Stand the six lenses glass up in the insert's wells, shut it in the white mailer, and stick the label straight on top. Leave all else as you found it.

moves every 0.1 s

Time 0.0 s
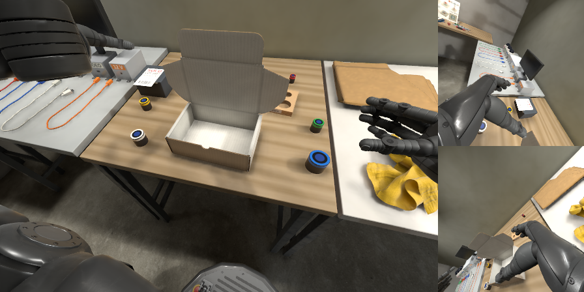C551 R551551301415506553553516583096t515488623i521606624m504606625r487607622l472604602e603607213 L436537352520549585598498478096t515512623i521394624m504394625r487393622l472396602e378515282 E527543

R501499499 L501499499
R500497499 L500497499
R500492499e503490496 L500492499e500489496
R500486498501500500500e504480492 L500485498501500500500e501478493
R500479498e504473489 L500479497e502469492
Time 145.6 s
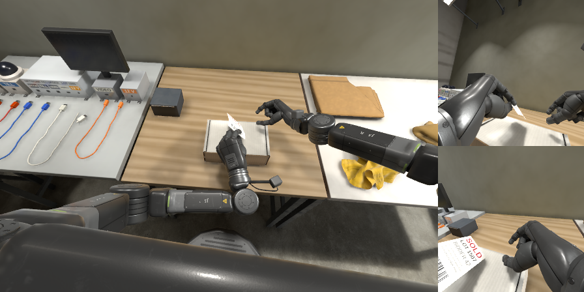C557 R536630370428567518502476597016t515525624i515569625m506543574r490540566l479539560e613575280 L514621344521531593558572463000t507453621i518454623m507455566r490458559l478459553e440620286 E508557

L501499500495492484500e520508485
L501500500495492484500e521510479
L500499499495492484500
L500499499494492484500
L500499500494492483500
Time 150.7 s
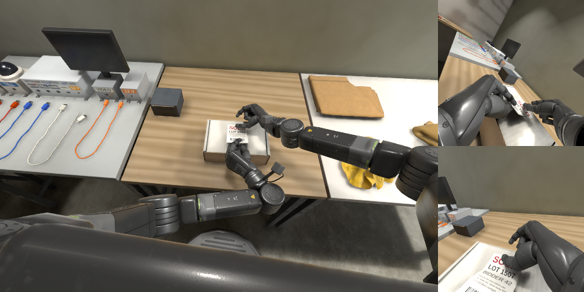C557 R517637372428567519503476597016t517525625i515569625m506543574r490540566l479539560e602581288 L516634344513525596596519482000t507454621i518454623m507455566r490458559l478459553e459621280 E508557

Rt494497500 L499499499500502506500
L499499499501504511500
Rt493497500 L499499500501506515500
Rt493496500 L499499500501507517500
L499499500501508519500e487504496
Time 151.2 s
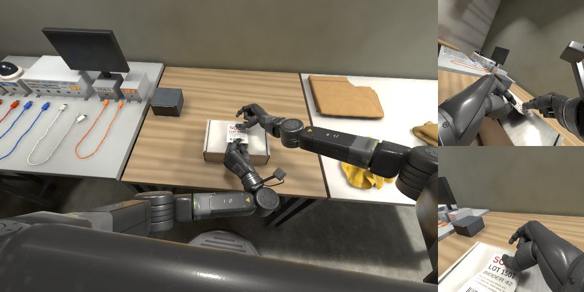C557 R517637372428567519503476597016t516525624i515569625m506543574r490540566l479539560e602581288 L516634345515527595587541474000t507455622i518453623m507455566r490458559l478459553e456621282 E508557

R499502500t493496500 L499500500502508519500e486507488
L499500499502508518500e486508486
R499502499t493496500 L499499500502508518500
L500499500501508519500
L500500500501507519500
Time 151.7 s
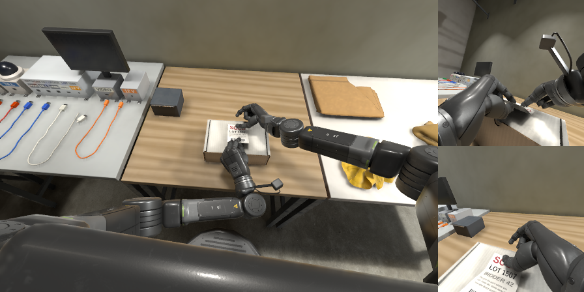C557 R517637372428567519503476597016t515525624i515569625m506543574r490540566l479539560e602581288 L516634344519530594567566466000t508456622i517450624m507455566r490458559l478459553e448623279 E508557

L499500500502507518500
L499499501502508518500t505498500i500503499m500501501r500500501l501500501
Rt494496500 L499500501501507517500
L499500501501506515500
Rt494495500
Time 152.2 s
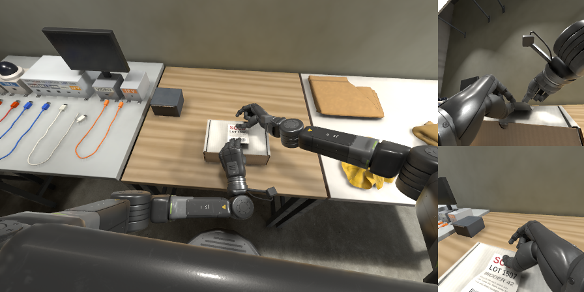C557 R517637372428567519503476597016t515525624i515569625m506543574r490540566l479539560e602581288 L516634344520534592538584461000t510458623i517448625m507456567r490458560l479459554e440622283 E508557

L499499501500502503500
hold
R500502499 L500500500500500500500
hold
hold
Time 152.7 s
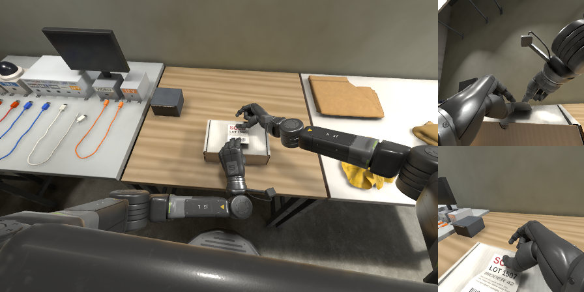C557 R517637372428567519503475597017t515524624i515569625m506543574r490540566l479539560e602581288 L516634344520534592536584461000t510458623i517448625m507456567r490458560l479459554e439621284 E508557

L498499499t503497500
L496499498t502498500
L495500498t500499500i500501500
L496500498t499499499i500499500
L496499498t499500499i500498500
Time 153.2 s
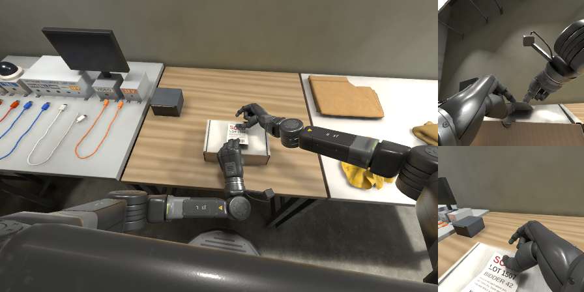C557 R517637372428567519503476597017t515524624i515569625m506543574r490540566l479539560e602581288 L515634344520534592536584461000t510460624i517448625m507456567r490458560l479459554e438622283 E508557

L497499498t499501499i499497500
L497499498t500502499i500497500
L496499497t500505500i499494500m500500501r500500501l500500501
Rt495496501 L496498497t503509500i499492500m500501503r500501503l500501502
L497498497t505508500m500501504r500502503l500501504
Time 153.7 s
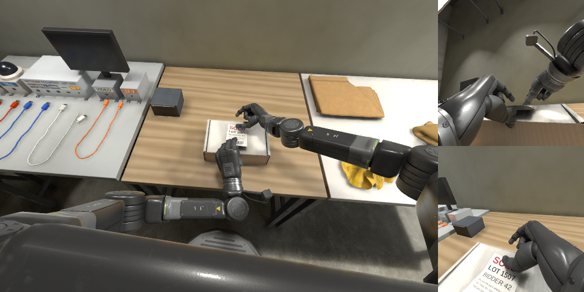C557 R517636372428567519503476597018t515523625i515569625m506543574r490540566l479539560e602581288 L513634343520534592537584461005t511469624i516441625m507457569r490459562l479460556e436622283 E508557

L498499497t505506500i499495501r500502503l500502503
Rt495497500 L499499496t506503500m500500502r500501503l500501502
R499502499 Lm500500502l500500502
Rt495498499 L501498496t505501500i500499500
Lt504500501m500499502r500500501
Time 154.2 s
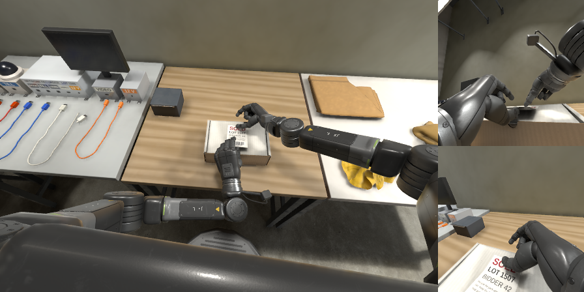C557 R517636372428567519503476597019t515522625i515569625m506543574r490540566l479539560e602581288 L513634342520534592536584461010t515473624i515437626m507457573r490460565l478461559e436622282 E508557

Rt496500499 L501499497
R500502499 L501499497t504499500
R500501499t496501500 L501499497
Rt496501500 Lt503499500
R500502499t496502500 Lt502499500
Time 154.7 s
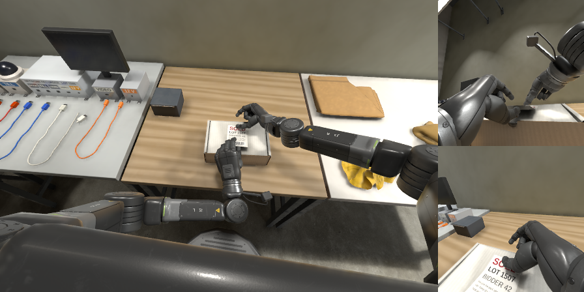C557 R517636371428567519503476597019t515522624i515569625m506543574r490540566l479539560e602581288 L513634342520534592536584461010t518471624i515436625m507456574r490460566l478461560e436622282 E508557

Lt498498500
Rt496502500 Lt497499500
hold
hold
Rt496502500
L499500501
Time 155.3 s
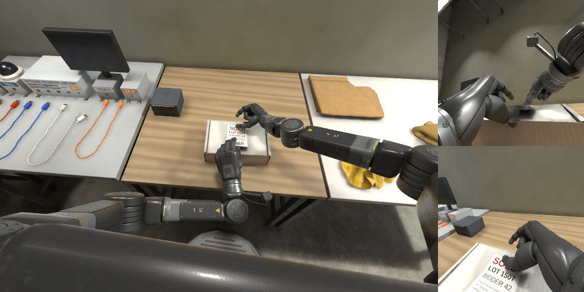C557 R517636371428567519503476597017t515524625i515569625m506543574r490540566l479539560e602581288 L513634342520534592537584461009t516470624i515436625m507456574r490460566l478461560e436622282 E508557

hold
Rt496501499
hold
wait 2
R499502494t496500500 L499499493t500506500i500494500
R499502488 L498499487
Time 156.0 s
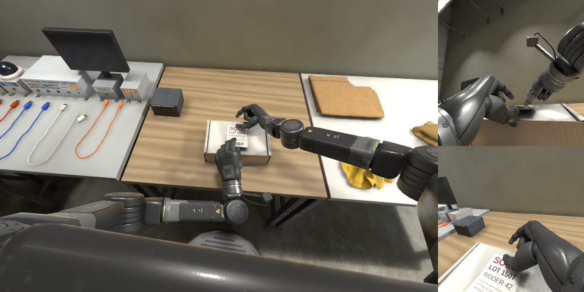C557 R517637370428567519503475597013t514528624i515569625m506543574r490540566l479539560e602581288 L513634340520534592536584460012t515473624i515434625m507456574r490460566l478461560e436622282 E508557

R499502483t497498500 L495499483
R499501482t497495500 L492497484
R499501482t498494500 L484494489
R498501483t498493501 L476490495
R498502482 L469488500
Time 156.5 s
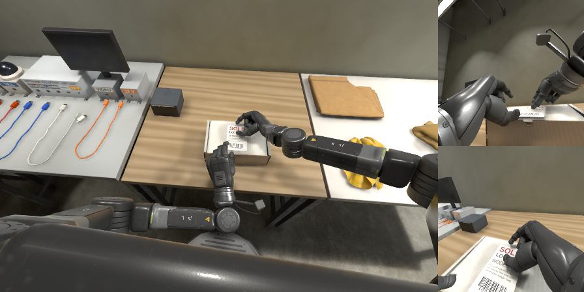C557 R516637362428567520503475597014t514527623i515569625m506543574r490540566l479539560e606582284 L505632335520534592536584460017t515476624i515431626m507456574r490460566l478461560e429622279 E508557

R498502482t499494501 L466486502e466490504
R499502482t498493501 L464486502e465487504
R499502482t498492501 L464486502e465486502
R498502482t498492501 L464486502e465485500
R499502483t498494501 L466486502
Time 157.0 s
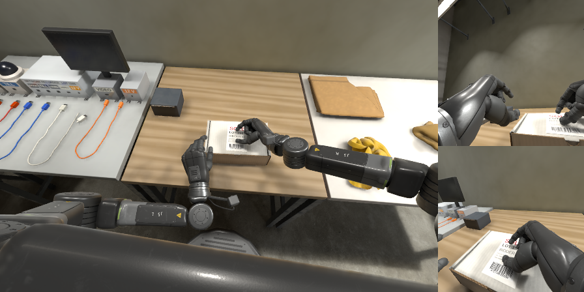C557 R516637354428567520503475597017t515524624i515569625m506543574r490540566l479539560e609583280 L489625336521534592536584460017t515476624i515431626m507456574r490460566l478461560e411616280 E508557

R499501483e505500494 L472488501
R499501484e505499495 L479491501
R499501490 L489495501
hold
hold
Rt497497501 L500500500
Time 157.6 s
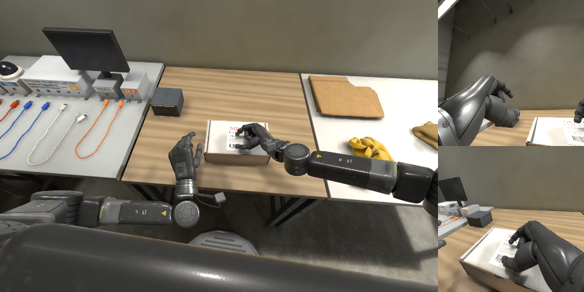C557 R516637349429567520503475597018t515523625i515569625m506543574r490540566l479539560e611583278 L480622337521534592537584460017t515476624i515431626m507456574r490460566l478461560e402611280 E508557

hold
Rt497498500
hold
R500502499
Rt497498500 L500499499
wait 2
Rt497498500 L500500500
hold
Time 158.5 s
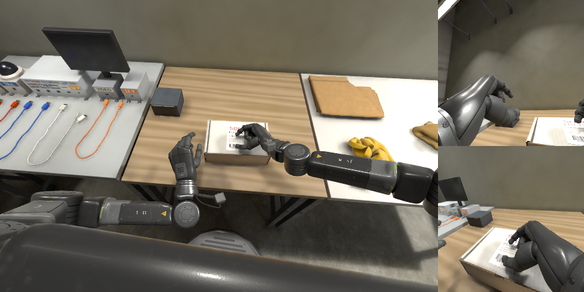C557 R516637349428567519503475597018t515524625i515569625m506543574r490540566l479539560e611583278 L480622337520534592537584461017t515476624i515431626m507456574r490460566l478461560e402611280 E508557

R501496500499501500500
R503488500498503501500
R511480500496506501500t499493500i500506500
R523478499494510502500t502492500i500510500
R536478499492512503500
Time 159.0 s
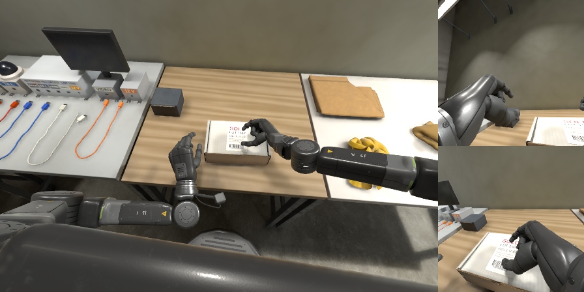C557 R521631349429567522512481597026t513518625i515574625m506543574r490540566l479539560e615576277 L480622337520534592537584461017t515476624i515431626m507456574r490460566l478461560e402611279 E508557

R547479499491513503500e524468483
R550480500491513503500i500502500
R547482500491512503500
R538486500492510502500
R528489500495507501500
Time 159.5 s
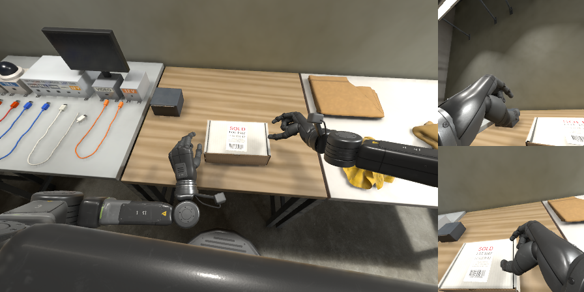C557 R545621349431567527535498594032t515514624i515579625m506543574r490540566l479539560e625562267 L480622337520534592537584461017t515476624i515431626m507456574r490460566l478461560e402611280 E508557

R516494500497505501500
R506497500
hold
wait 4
R500500500
hold
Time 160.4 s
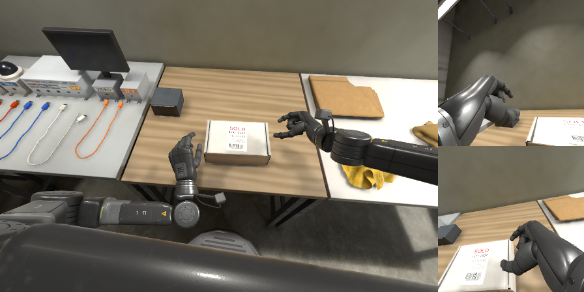C557 R548620349431567528538500593032t515514624i515579625m506543574r490540566l479539560e627560265 L480622337520534592537584461017t515476624i515431626m507456574r490460566l478461560e402611279 E508557

hold
hold
hold
hold
hold
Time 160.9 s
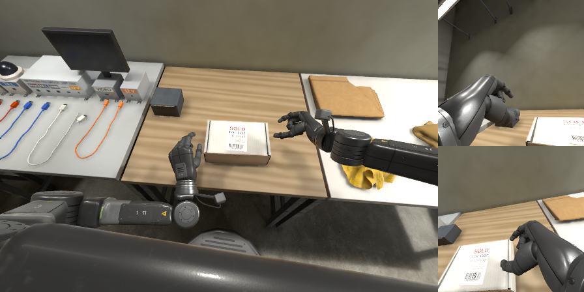C557 R548620349431567528538500593032t515514625i515579625m506543574r490540566l479539560e627560265 L480622337520534592537584461017t515476624i515431626m507456574r490460566l478461560e402611279 E508557

hold
hold
hold
hold
hold
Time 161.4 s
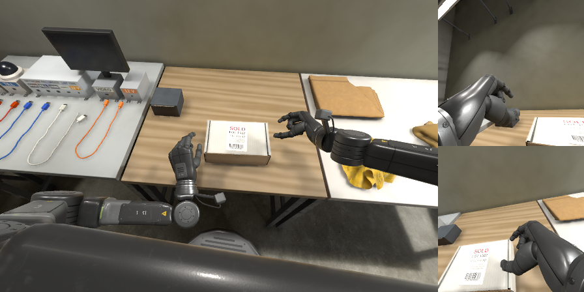C557 R548620349431567528538500593032t515514625i515579625m506543574r490540566l479539560e627560265 L480622337520534592537584461017t515476624i515431626m507456574r490460566l478461560e402611279 E508557

done
